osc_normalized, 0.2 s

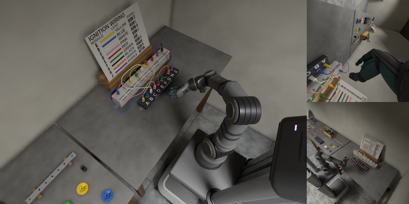R 390 -120 1082, 84 0 -54, 1 100 0, 16, tips 13 19 104, 13 59 105, 6 36 63. Base. Camera 136 379 1873, 31 -43 -85, -81 -59 1

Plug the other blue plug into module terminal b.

done
